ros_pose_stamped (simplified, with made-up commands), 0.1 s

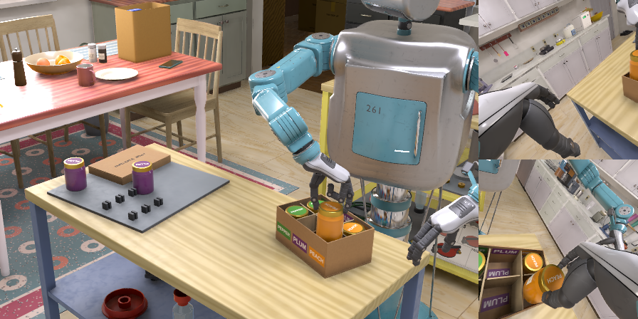R 553 -6 168, -1 1 -100, -24 97 1, 33, tips 15 14 124, 14 80 125, 6 45 63. L 647 244 172, -3 -27 -96, -87 47 -11, 84, tips 15 3 124, 21 -96 125, 4 -96 125. Base. Camera 1801 423 854, -81 -44 -40, -48 88 1
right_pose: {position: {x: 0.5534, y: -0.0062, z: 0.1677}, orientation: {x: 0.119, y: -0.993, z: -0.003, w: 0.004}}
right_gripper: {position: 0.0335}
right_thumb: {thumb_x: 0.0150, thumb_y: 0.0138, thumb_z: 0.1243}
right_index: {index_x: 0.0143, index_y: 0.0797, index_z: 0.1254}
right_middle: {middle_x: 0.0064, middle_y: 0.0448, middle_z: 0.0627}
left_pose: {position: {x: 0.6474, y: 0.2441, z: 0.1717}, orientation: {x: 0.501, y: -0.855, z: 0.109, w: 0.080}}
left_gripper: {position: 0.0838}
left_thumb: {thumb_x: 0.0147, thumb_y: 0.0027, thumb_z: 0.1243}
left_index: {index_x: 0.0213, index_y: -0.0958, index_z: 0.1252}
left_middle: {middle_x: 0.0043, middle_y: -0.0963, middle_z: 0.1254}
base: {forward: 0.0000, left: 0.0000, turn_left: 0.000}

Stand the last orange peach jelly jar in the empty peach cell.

right_pose: {position: {x: 0.5521, y: -0.0058, z: 0.1337}, orientation: {x: 0.119, y: -0.993, z: -0.002, w: 0.003}}
right_gripper: {position: 0.0182}
right_thumb: {thumb_x: 0.0168, thumb_y: 0.0391, thumb_z: 0.1192}
right_index: {index_x: 0.0169, index_y: 0.0551, index_z: 0.1205}
right_middle: {middle_x: 0.0064, middle_y: 0.0449, middle_z: 0.0627}
left_pose: {position: {x: 0.6472, y: 0.2442, z: 0.1721}, orientation: {x: 0.501, y: -0.855, z: 0.109, w: 0.081}}
left_gripper: {position: 0.0833}
left_thumb: {thumb_x: 0.0148, thumb_y: 0.0026, thumb_z: 0.1244}
left_index: {index_x: 0.0212, index_y: -0.0960, index_z: 0.1252}
left_middle: {middle_x: 0.0046, middle_y: -0.0964, middle_z: 0.1253}
base: {forward: -0.0001, left: -0.0002, turn_left: 0.000}
